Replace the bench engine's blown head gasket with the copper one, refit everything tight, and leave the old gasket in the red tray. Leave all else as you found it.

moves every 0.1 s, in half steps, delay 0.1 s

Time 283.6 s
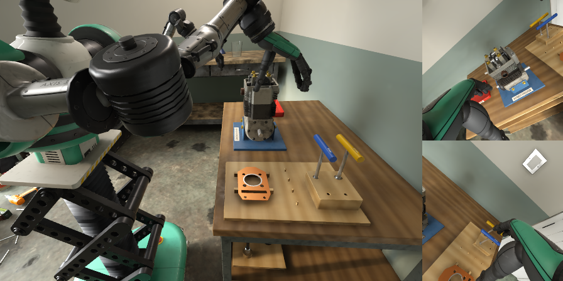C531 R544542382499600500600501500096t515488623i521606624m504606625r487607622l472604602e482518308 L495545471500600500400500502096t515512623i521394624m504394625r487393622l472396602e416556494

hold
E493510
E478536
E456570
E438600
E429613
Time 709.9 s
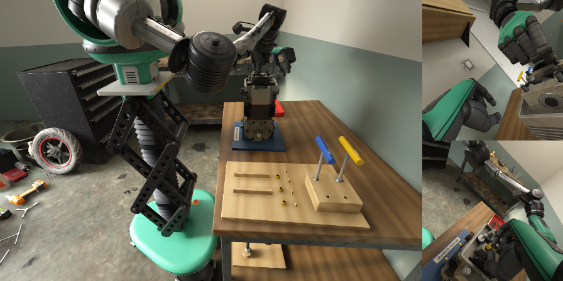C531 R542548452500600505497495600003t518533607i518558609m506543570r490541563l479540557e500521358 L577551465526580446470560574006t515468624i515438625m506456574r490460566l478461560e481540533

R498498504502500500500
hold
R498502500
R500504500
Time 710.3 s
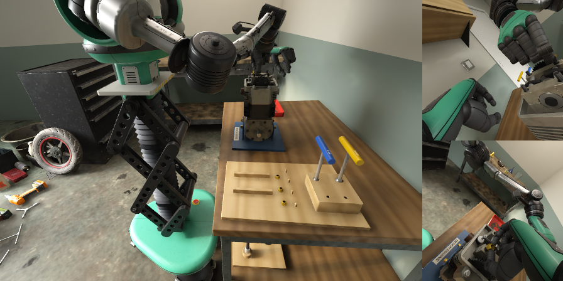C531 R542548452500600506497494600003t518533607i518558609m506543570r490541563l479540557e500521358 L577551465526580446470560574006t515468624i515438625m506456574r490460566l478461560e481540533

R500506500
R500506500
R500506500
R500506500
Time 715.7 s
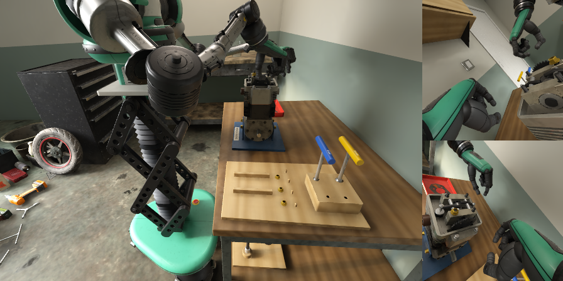C531 R548551418504600502587496549011t517529607i517566608m506544574r490540566l479539559e479524334 L577551465526580446470560574006t515468624i515438625m506456574r490460566l478461560e481540533

R514592434500476500500
R512596437500478500500
R512596437500478500500
R512596437500476500500
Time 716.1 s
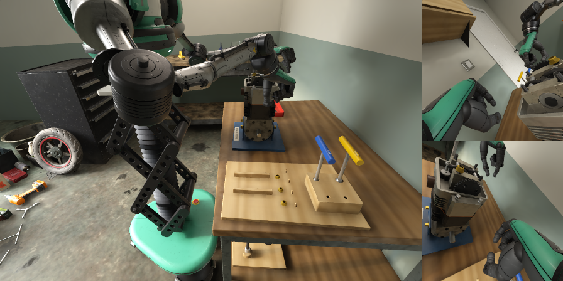C531 R551567407503600503579496562011t517529607i517566608m506544574r490540566l479539559e472524329 L577551465526580446470560574006t515468624i515438625m506456574r490460566l478461560e481540533

R513596439500476500500
R512596437500474500500
R509594439500470500500
R507584445500462500500
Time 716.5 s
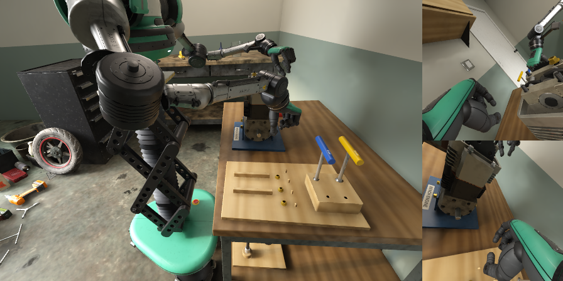C531 R554589393502600504566496575011t517529607i517566608m506544574r490540566l479539559e468526328 L577551465526580446470560574006t515468624i515438625m506456574r490460566l478461560e481540533

R502574454500452498500
R499560464500446498500
R497552468500444500500
R497550472500446500500
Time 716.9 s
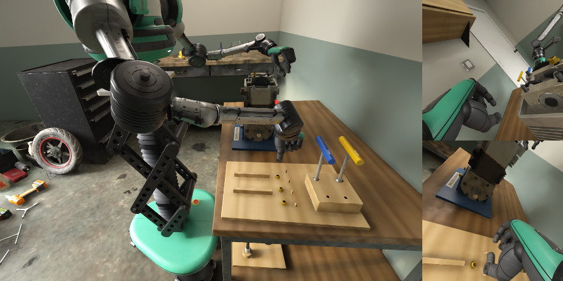C531 R554603384502600505538495592011t517529607i517566608m506544574r490540566l479539559e473530334 L577551465526580446470560575006t515468624i515438625m506456574r490460566l478461560e481540533

R496554476500452500500
R497552486500468500500
R497544494
R500526498
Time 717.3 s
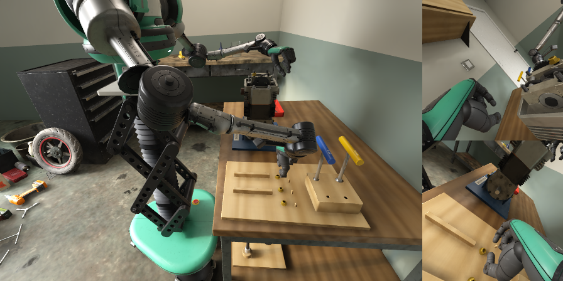C531 R554613380500600505513494599011t517529607i517566608m506544574r490540566l479539559e478533341 L577551465526580446470560575006t515468624i515438625m506456574r490460566l478461560e481540533

hold
hold
hold
R498508500500502500500
